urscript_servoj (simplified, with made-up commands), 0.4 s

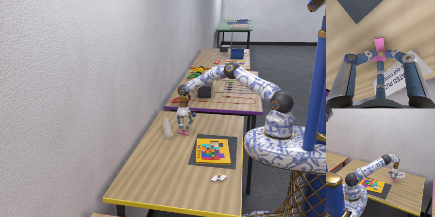R joints 41 66 34 66 -37 59 -30, 604 -235 44, 0 0 -100, 90 44 0, 25, tips 0 -21 147, 18 10 146, -18 10 147. Torso joints 551. Base. Camera 269 1596 899, 23 -90 -36, -97 -24 -3
servoj([0.7146, 1.1553, 0.6010, 1.1473, -0.6500, 1.0223, -0.5244])
rq_move(210)
set_thumb([0.000, -0.021, 0.147])
set_index([0.018, 0.010, 0.146])
set_middle([-0.018, 0.010, 0.147])
set_torso([0.551])
set_base([0.000, 0.000, 0.0000])

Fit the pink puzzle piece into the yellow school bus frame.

servoj([0.7083, 1.1844, 0.5869, 1.1431, -0.6575, 0.9928, -0.5213])
rq_move(232)
set_thumb([0.000, -0.013, 0.147])
set_index([0.012, 0.007, 0.146])
set_middle([-0.013, 0.007, 0.147])
set_base([0.000, 0.000, 0.0001])
